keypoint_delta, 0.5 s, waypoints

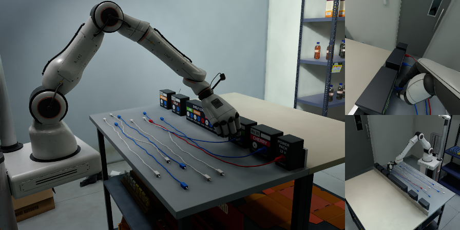R 236 439 1165, 33 92 18, 38 5 -92, 0, tips 20 51 177, 23 81 179, 10 63 92, -14 60 82, -31 58 75. Base. Camera 492, -1 28 96, 100 4 0

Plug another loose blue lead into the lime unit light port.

R501500501501500500501500500t504520494i504481493m500501497r500501498l500501499 B500500501
